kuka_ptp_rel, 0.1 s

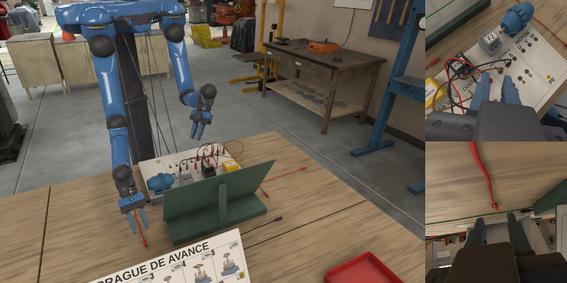R joints 29 19 65 16 -33 159, 653 -491 48, 75 -24 -61, 30 95 0, 36. L joints -21 19 102 30 -96 -44, 529 -74 214, 16 -59 -79, -97 -26 0, 22. Torso joints 786. Base. Camera 1352 -808 846, -60 62 -51, 73 69 -2

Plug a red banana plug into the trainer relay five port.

R: PTP_REL {A1 -0.10, A2 2.43, A3 -5.15, A4 2.18, A5 2.74, A6 -2.54}
L: PTP_REL {A1 0.01, A2 -0.09, A3 0.18, A4 0.01, A5 -0.04, A6 0.02}
L: GRIP(61.6)
